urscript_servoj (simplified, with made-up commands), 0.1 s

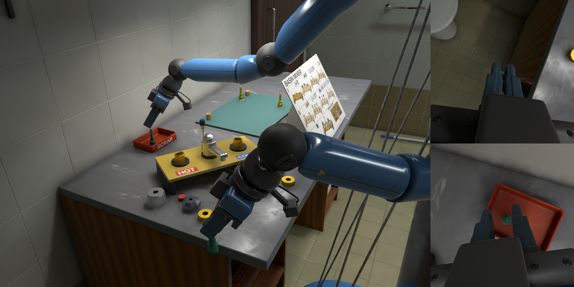R joints 21 34 53 14 -56 -26, 721 -415 102, 57 0 -82, 0 -100 0, 28. L joints 10 -13 125 14 -81 -23, 463 230 156, 55 -14 -82, -25 -97 0, 7. Torso joints 750. Base. Camera 408 758 601, 6 -89 -45, -100 -4 -5
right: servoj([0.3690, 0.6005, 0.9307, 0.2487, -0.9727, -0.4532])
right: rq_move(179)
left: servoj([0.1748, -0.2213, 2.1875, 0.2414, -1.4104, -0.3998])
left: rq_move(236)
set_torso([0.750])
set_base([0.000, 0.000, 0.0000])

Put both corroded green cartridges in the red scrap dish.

right: servoj([0.3691, 0.6013, 0.9244, 0.2499, -0.9672, -0.4551])
left: servoj([0.1746, -0.2234, 2.1825, 0.2415, -1.4033, -0.4013])
left: rq_move(255)
set_torso([0.758])
set_base([0.000, 0.000, 0.0004])
